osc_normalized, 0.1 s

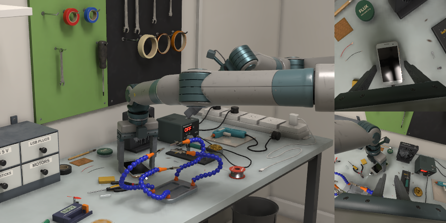R 668 160 210, 67 11 -74, 16 -99 -1, 30. L 812 272 13, 8 -4 -100, -44 -90 0, 100. Camera -403 1572 689, 62 -74 -26, -77 -64 1

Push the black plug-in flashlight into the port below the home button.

[0.000, 0.000, 0.000, 0.000, 0.000, 0.000, 0.53, -0.005, 0.003, 0.068, 0.000, 0.000, 0.000, -0.57]
